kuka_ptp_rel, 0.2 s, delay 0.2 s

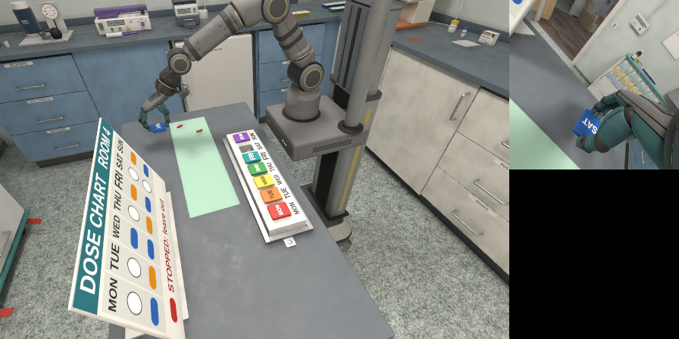R joints -3 24 -2 95 3 23 -4, 592 35 59, 2 0 -100, 100 5 2, 41, tips 13 12 104, 17 65 105, 3 66 105. Torso joints 497. Base. Camera 523 845 536, -22 -71 -67, -95 32 -2

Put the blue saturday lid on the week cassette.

PTP_REL {A1 6.39, A2 -0.46, A3 6.76, A4 0.83, A5 5.48, A6 2.50, A7 -12.46}
GRIP(25.8)
